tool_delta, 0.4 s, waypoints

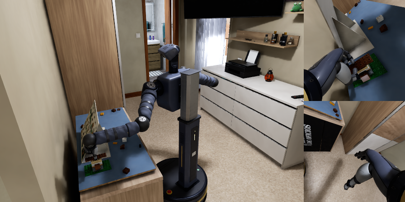R 174 747 2003, 0 100 0, -94 0 33, 96, tips 15 -12 123, 21 106 124, 4 106 125, -13 107 122, -28 104 102. L -388 820 1040, 0 100 0, 37 0 -93, 8, tips 17 -31 107, 18 -62 108, 6 -45 63, -10 -43 55, -22 -42 51. Base. Camera 1681, -2 40 92, 100 5 0

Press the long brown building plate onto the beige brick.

R500501500500500500500t500500500i500500500m500500500r500500500 L500500506500501499492t501493497i502507497m500501501r500501500l501501501 B500500500
